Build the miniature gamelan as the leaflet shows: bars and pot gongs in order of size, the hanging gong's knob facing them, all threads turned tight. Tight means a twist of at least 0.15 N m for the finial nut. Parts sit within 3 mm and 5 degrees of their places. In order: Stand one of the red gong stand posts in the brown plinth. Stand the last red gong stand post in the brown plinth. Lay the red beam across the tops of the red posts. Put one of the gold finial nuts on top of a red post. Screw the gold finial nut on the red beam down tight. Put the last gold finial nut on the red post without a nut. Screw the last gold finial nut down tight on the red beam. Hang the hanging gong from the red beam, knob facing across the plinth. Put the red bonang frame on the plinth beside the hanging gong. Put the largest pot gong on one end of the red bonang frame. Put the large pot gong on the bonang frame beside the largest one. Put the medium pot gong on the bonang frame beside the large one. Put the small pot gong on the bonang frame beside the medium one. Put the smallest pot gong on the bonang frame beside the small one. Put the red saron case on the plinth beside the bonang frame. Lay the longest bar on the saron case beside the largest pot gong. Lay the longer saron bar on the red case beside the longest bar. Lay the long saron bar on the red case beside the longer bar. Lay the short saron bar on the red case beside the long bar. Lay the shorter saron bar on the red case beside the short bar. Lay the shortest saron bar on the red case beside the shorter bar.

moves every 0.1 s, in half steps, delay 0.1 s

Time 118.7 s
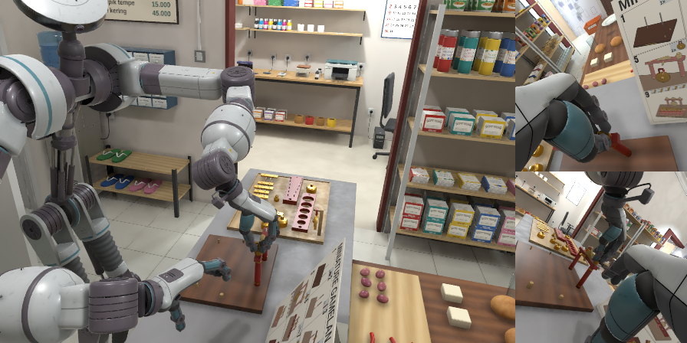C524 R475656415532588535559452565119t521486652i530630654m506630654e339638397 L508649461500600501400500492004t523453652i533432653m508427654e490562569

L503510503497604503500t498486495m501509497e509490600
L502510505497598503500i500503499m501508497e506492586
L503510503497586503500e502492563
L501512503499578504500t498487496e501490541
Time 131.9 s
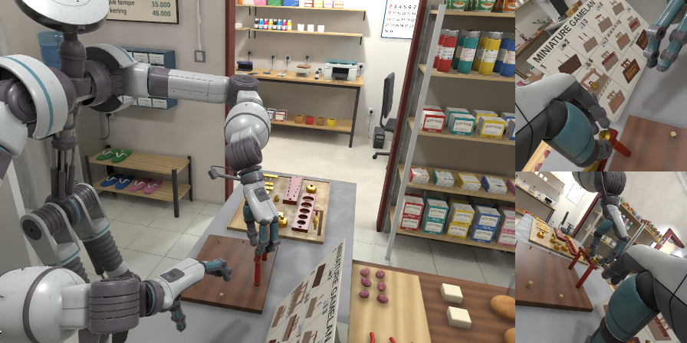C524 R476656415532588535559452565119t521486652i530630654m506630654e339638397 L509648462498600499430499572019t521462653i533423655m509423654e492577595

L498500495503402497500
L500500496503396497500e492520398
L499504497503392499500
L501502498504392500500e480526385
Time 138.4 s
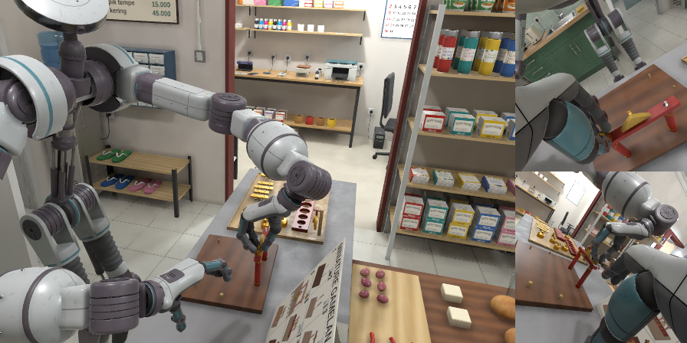C524 R476656415533588535559452565119t521486652i530630654m506630654e339638397 L509648461500600500598500483006t522456652i533431654m508427655e482580545

L503504503497398501500t500502500i500498500m500497500
L500502504497394501500t500504500i499496500m500496500e532516636
L499502504497394501500t500503500i499496500
L497498501496398500500t500501500i500496500e517498629
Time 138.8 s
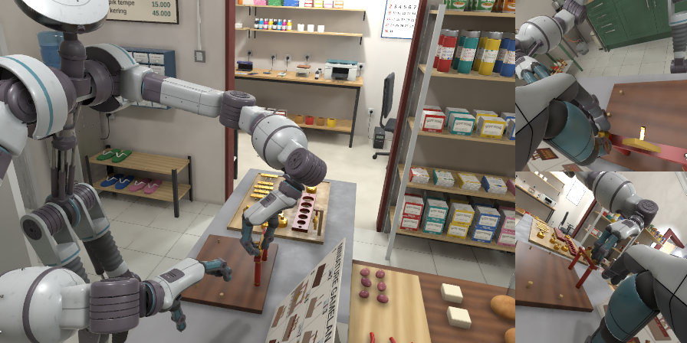C524 R476655415533588535559452565119t521486652i530630654m506630654e339637397 L510648462501600502578498562014t522459653i533427654m508423655e490583575

L497502501495408502500i500498499e514484610
L499500502495418502500t500501500i501499500e511460588
L499500502496424500500i501498501
L497498501496434500500t500502501m501499500
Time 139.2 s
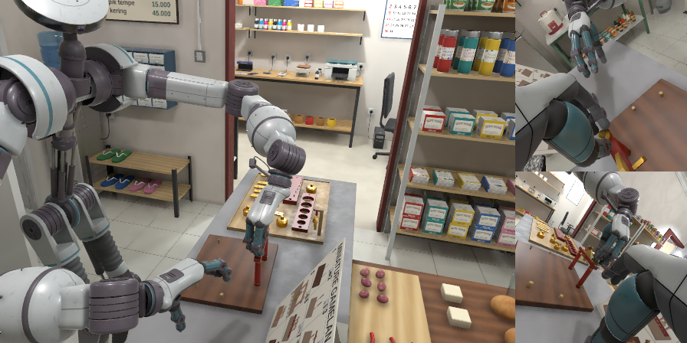C524 R476656415532588535559452565119t521486652i530630654m506630654e339638397 L509648462500600501533499594016t522460653i533425654m508423655e492578590

L497500501496442500500e501448530
L499502502496446499500i500499500
L498500499498448499500
L496506500500448500500e502488507
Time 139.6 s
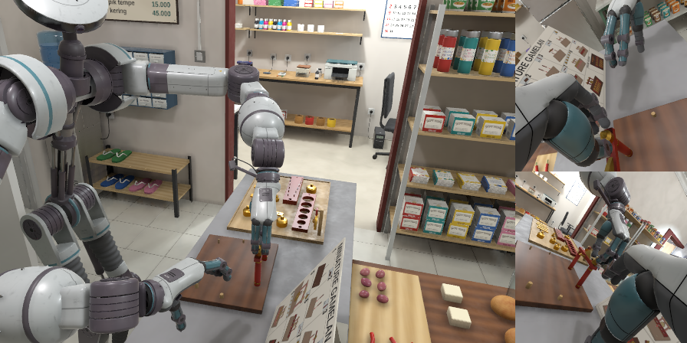C524 R476655415533588535559452565119t521486652i530630654m506630654e339637397 L509648462500600500490500599019t522461653i534423655m509422655e492566597

L498502499500446500500e500530511
L500502500500446500500e498560510
L501498498499442497500e496564500
L500502500501432498500
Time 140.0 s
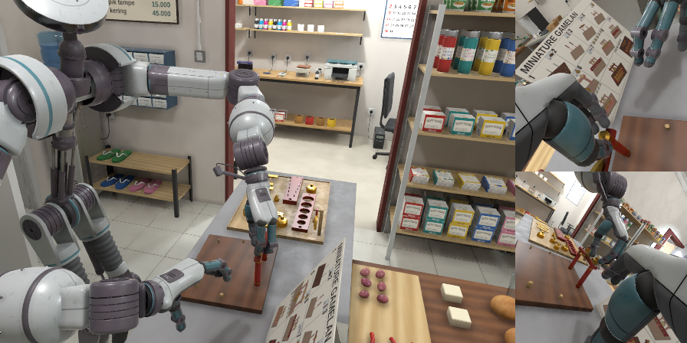C524 R476656415532588535559452565119t521486652i530630654m506630654e339637397 L509648462498600500447499585019t522461654i534422654m509422655e492573598

L499500497501422498500
L499500497501412498500
L500502496503402497500e495518417
L500500496503396497500
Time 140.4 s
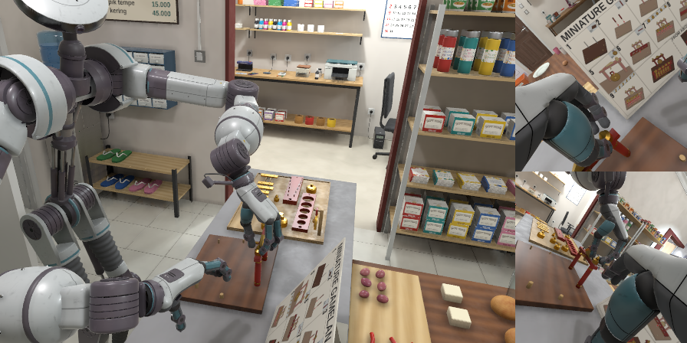C524 R476656415532588535559452565119t521486652i530630654m506630654e339637397 L509648462498600498410499544019t522461654i534422654m509422655e492578592

L500500496503394497500e487520388
L499504497504392500500
L499502497504392500500e477498382
L499500497504394500500e477448382
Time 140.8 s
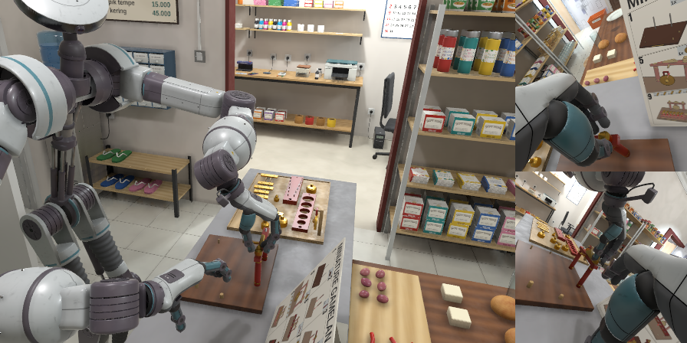C524 R476656415532588535559452565119t521486652i530630654m506630654e339638397 L509649461498600497406497467019t522461654i534422654m509422655e489584571

L501496498506394500500e475426386
L500498500506394502500e470468399
L502498501504394501500e467490413
L502498501504420501500e475486437
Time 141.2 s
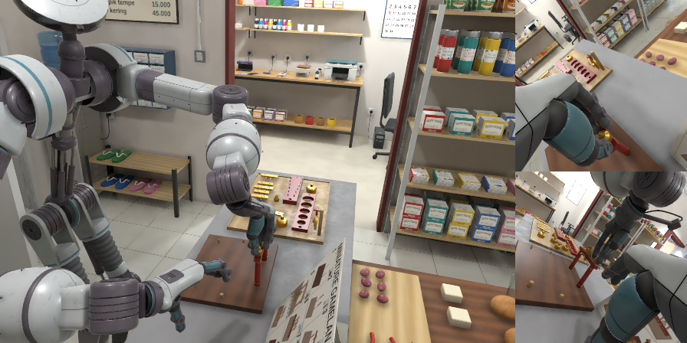C524 R476656415532588535559452565119t521486652i530630654m506630654e339638397 L509649461499600498458498409019t522461654i534422654m509422655e484575549

L500498500504464501500
L497502501502492501500
L500496500
hold
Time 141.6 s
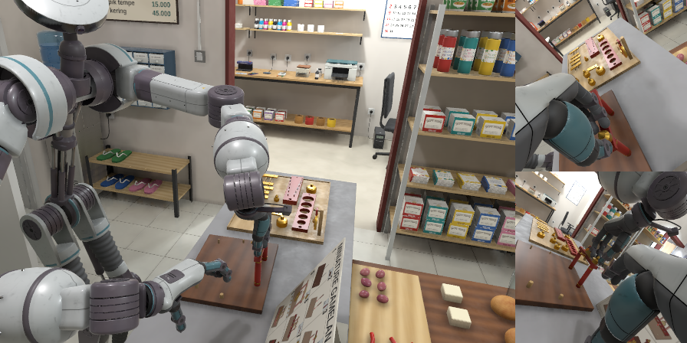C524 R476656415532588535559452565119t521486652i530630654m506630654e339638397 L509648461500600499483499402019t522461654i534422654m509422655e481574541

hold
hold
L498502499
L498502499
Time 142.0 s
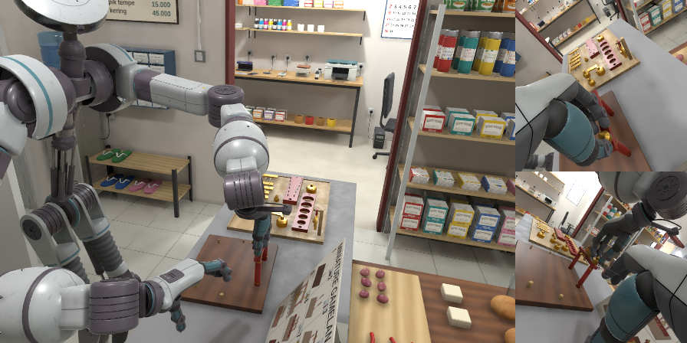C524 R476656415532588535559452565119t521486652i530630654m506630654e339638397 L509648461499600499482499402019t522461654i534422654m509422655e481573541

L500502500
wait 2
Lt500497500i500502500m500503500
Lt500494500i500505500m500505500
Lm500505500
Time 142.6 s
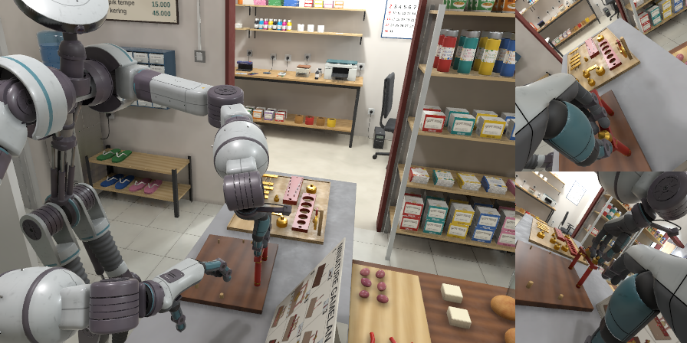C524 R476656415532588535559452565119t521486652i530630654m506630654e339638397 L509649461499600499482499402018t522461654i534423655m509423655e481574541

Lt499495500i500505500m500506500
Lt500497499i500501500m500502499
Lt500492497i499503499m500504498
L500502500500504500500t501488496i499504498m499506497
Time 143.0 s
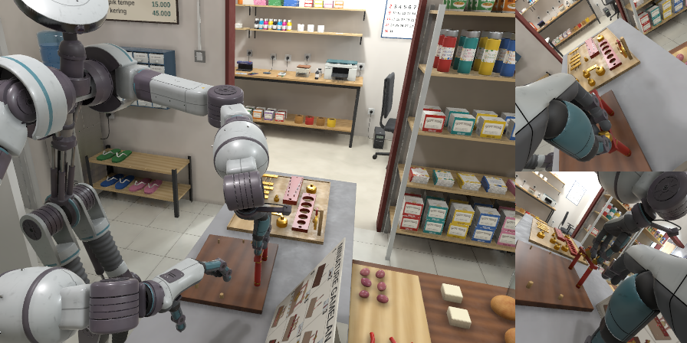C524 R476656415532588535559452565119t521486652i530630654m506630654e339638397 L509649461499600499482499402008t522456654i534428655m509427655e481574541

L500508500502516501500t501490497
L499514502502536501500t500494498i500501500m500505498
L499514502500566500500t500492498i500501500m500506498
L499512502498590499500t499490497i500503499m500506497
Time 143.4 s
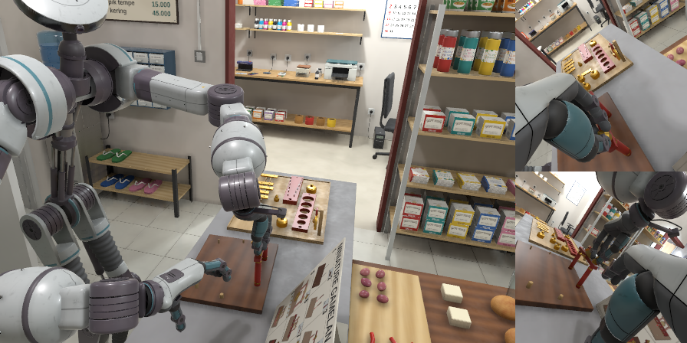C524 R476656415532588535559452565119t521486652i530630654m506630654e339637397 L509649461499600500469500405005t523454653i533430653m508428654e481572543

L501512503497602501500t499489496i499503499m500507497
L501512503499604502500t499488496i499504499m500508497
L501512503499604502500t500487496
L501512503499604502500
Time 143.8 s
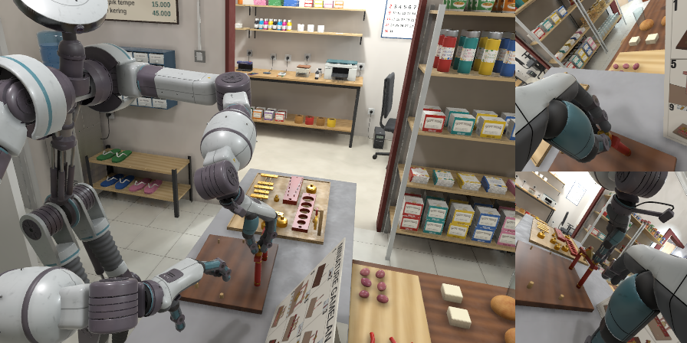C524 R475656415532588535559452565119t521486652i530630654m506630654e339638397 L508649461500600500414500448004t523454652i533431653m509427654e487565557

L501512503497604501500e520482604
L501512503497604501500t500487496e516484604
L501514503499604504500m500507497e512488599
L501514503499600504500t499488496i500502499e507492588
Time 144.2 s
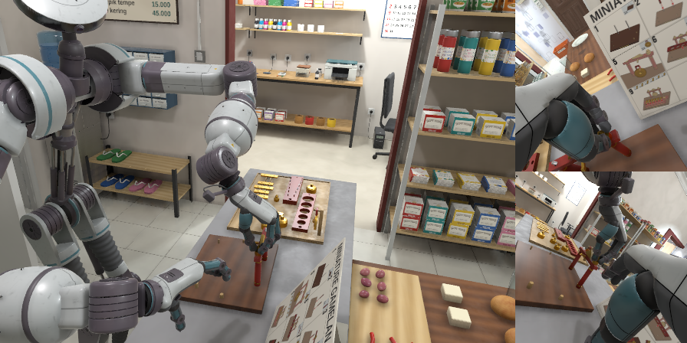C524 R476656415533588535559452565119t521486652i530630654m506630654e339637397 L508649462500600501403500523004t522454653i533431653m509428655e491559577

L501514503497588503500t499489496m500506497e503494570
L501514503497578503500e501492548
L501514503499570504500m500507497
L502514501499560502500t500487496i499503499m499509497
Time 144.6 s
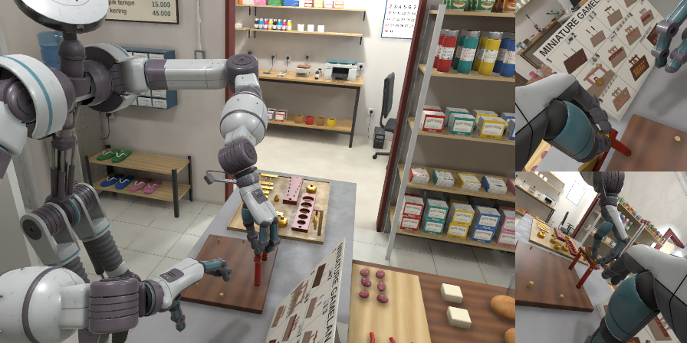C524 R476656415532588535559452565119t521486652i530630654m506630654e339638397 L508649462500600500438500578004t522454652i533431653m509427654e492556591

L502514501499552502500t500486496i499504499
L502514501501548503500
L502514501501548503500
L502514501499550502500t500487496i499503499m500507497
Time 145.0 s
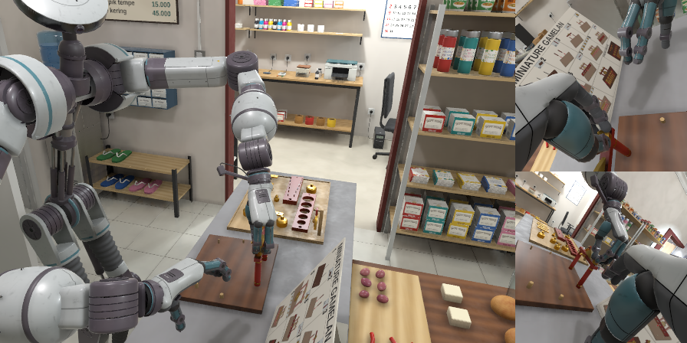C524 R475656415532588535559452565119t521486652i530630654m506630654e339638397 L509649462500600500474500597004t522453653i533432653m508428655e492555594

L502514501499550502500t500488496i499502499e500592511
L501514498501552503500t499489496e497614503
L501514498501554503500e494612489
L501514498501560503500e491588467
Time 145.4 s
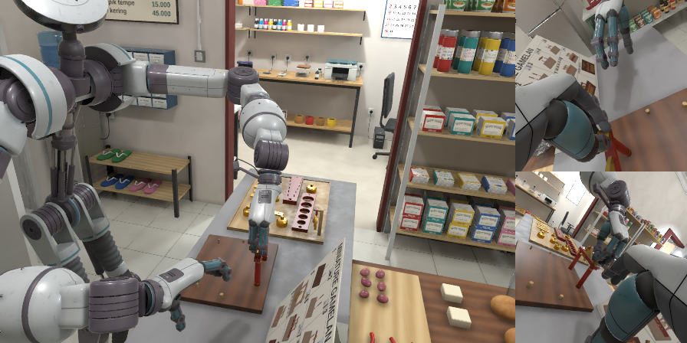C524 R476656415532588535559452565119t521486652i530630654m506630654e339637397 L509649462500600499512501599004t522453653i533431653m508428655e492571595

L503514499502570501500t499488496e491558445
L501514498504580501500t499487496i499503499m500508497e491536422
L501514498504590501500e488524397
L501514498504598501500e483510376
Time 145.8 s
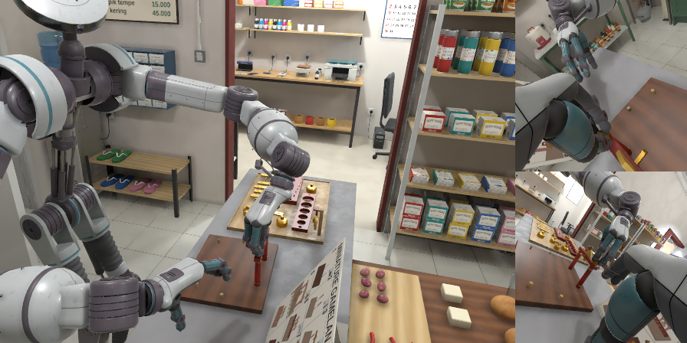C524 R476656415532588535559452565119t521486652i530630654m506630654e339638397 L509649462500600499565501576004t522453652i533431653m508427654e490585580

L501514498504604501500e475498364
L499514497504604500500e468490359
L499514497504604500500e460484363
L499512497504592500500t501487496i500503499m500507497e459484384
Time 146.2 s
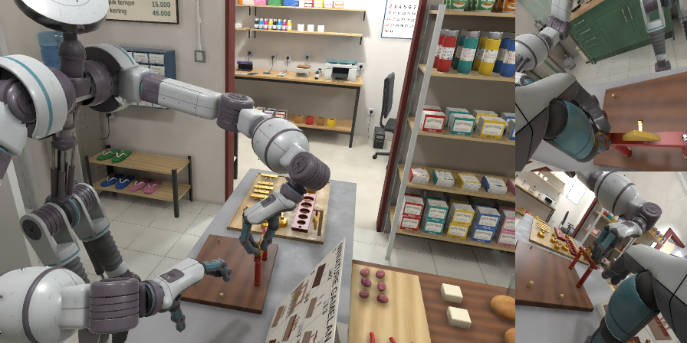C524 R476656415532588535559452565119t521486652i530630654m506630654e339638397 L510649462499600498598501519004t522453653i533431653m508428654e486583559

L498512499504552500500e474492432
hold
hold
hold
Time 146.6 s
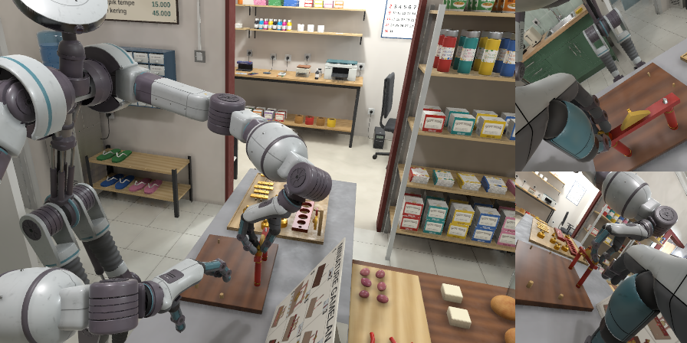C524 R476656415532588535559452565119t521486652i530630654m506630654e339637397 L510649461499600499597501478004t523454653i533431653m508428654e481580544

L497504501t500492497i499502499m500504498
L497498501t500498500i500501500m500501500
L499498502t500501500i500499500m500499500
L499498502500494500500
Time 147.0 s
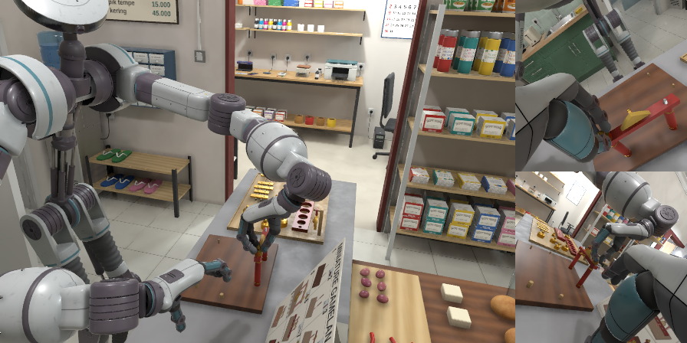C524 R476656415532588535559452565119t521486652i530630654m506630654e339638397 L510649461499600500597501478005t523454653i533431653m508428654e481580544

L499500502500458500500i500499500m500499500
L499502502500418500500t500501500i500498500m500498500e532516596
L500504504498398499500t500503500i500496500m500496500
L500502504497394501500t500504500i500495500e533516639
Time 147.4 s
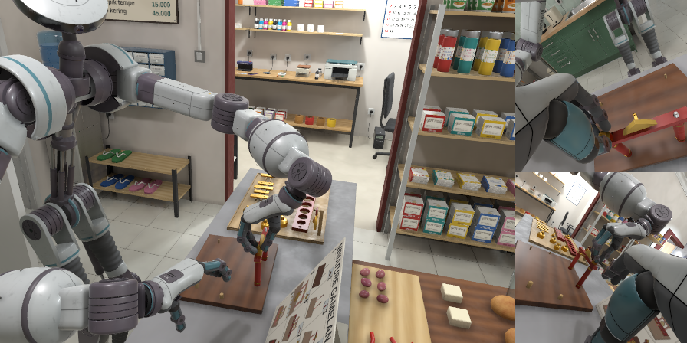C524 R476656415533588536559452565119t521486652i530630654m506630654e339638397 L510649461500600501598499518009t522457653i533429653m508426654e487583561

L499500504497394503500i500497500
L497498501496398500500m500499500e517500629
L497502501496408500500t500501500i500499501e513484612
L497500501496418500500t499501500i500498501e510460587
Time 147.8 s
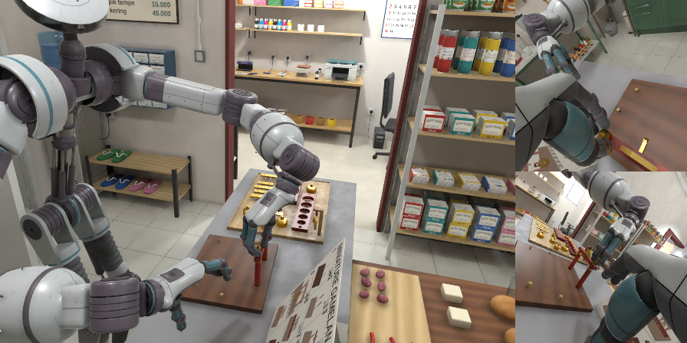C524 R476656415533588535559452565119t521486652i530630654m506630654e339637397 L510649462500600502565498576016t522460653i533425653m508423654e490583581

L499502502496424500500m501499500
L499498502494434500500t499501500e505448549
L497502501496442500500i500499500
L497500501497446501500
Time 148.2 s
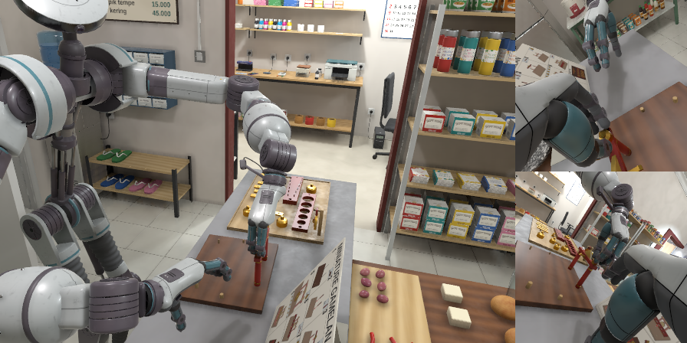C524 R476656415533588535559452565119t521486652i530630654m506630654e339637397 L509649462500600501515499599018t522461653i533423654m509422654e492573595

L498502499498446499500e501472513
L498502499498444499500e499510515
L498502499500444500500e498536510
L500500500501442498500
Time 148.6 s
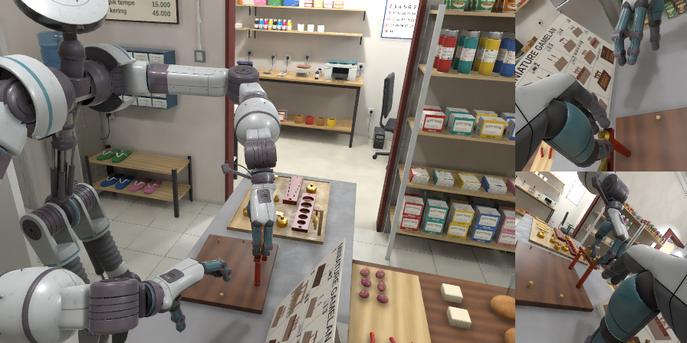C524 R476656415532588536559452565119t521486652i530630654m506630654e339638397 L509649462499600500474500596019t521461653i533423654m509422654e492568598

L500502500501436498500
L501500498499428497500
L499500497501420498500e499516457
L499500497503410499500
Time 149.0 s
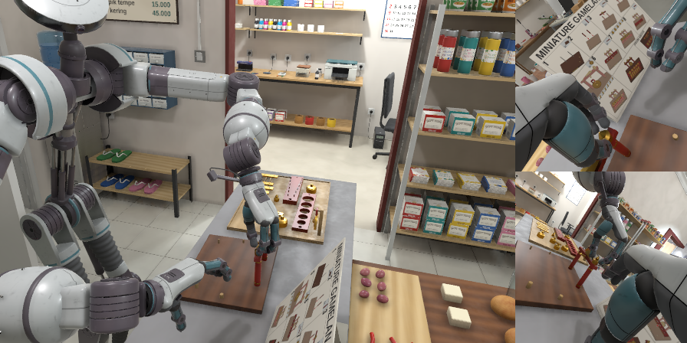C524 R476656415532588535559452565119t521486652i530630654m506630654e339637397 L509649462498600499432500573019t521461653i533423654m509422654e492573596

L499500497503400499500e496514411
L499504497503394499500
L500500496503392497500e483524387
L499500497505394498500
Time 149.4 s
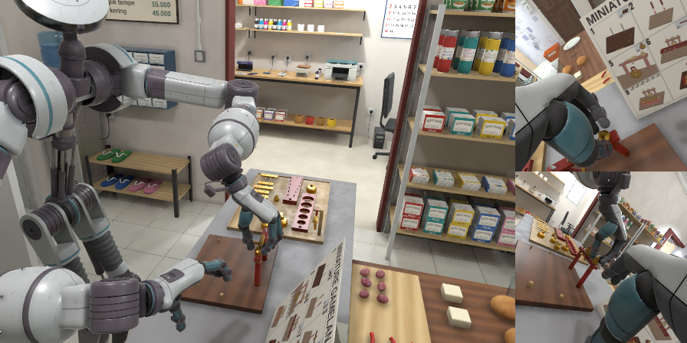C524 R476656415532588535559452565119t521486652i530630654m506630654e339637397 L509649461498600497401498510019t521461653i533423654m509422654e491577580

L499502497506394500500e474500383
L498504499506394502500e475456381
L501496496504394500500e471456391
L501496498504392500500e466492404
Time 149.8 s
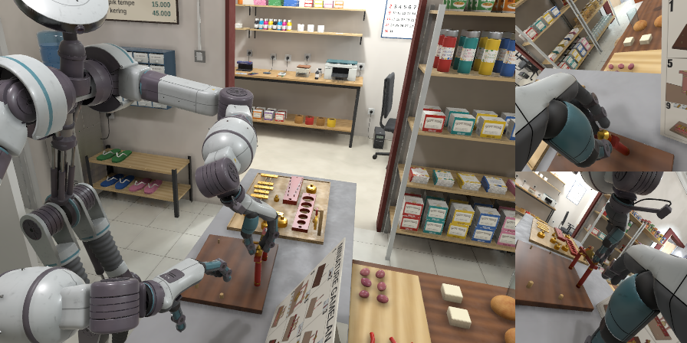C524 R476656415532588535559452565119t521486652i530630654m506630654e339637397 L509649461499600497423497436019t521461653i533423654m509422654e486577558

L500502500506398502500e467494417
L502500501504434501500e478484445
hold
L499498502502496501500
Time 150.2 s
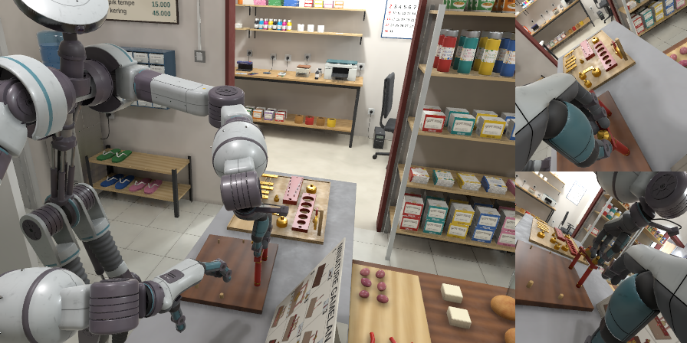C524 R476656415532588535559452565119t521486652i530630654m506630654e339637397 L509649460500600499480499402019t521461653i533423654m509422654e481574542

hold
L498500499t500499500m500502500
Lt500496500i500504500m500505500
Lm500505500
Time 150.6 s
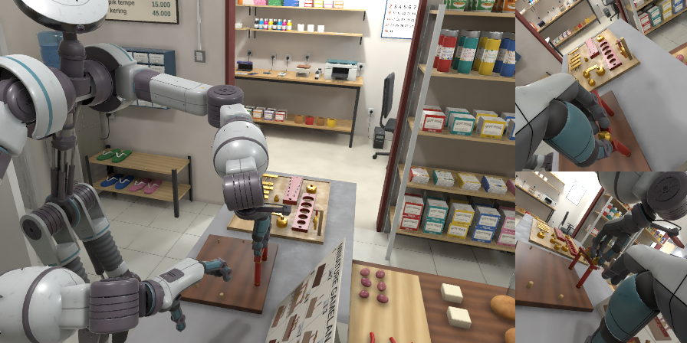C524 R476656415532588535559452565119t521486652i530630654m506630654e339637397 L509649461500600499482499402018t521461653i533423654m509422654e480574541

Lt500496500i500504500m500505500
Lt500496500i500504500m500504500
Lt500501500i500499500m500501499
Lt500496498i500501499m499503498
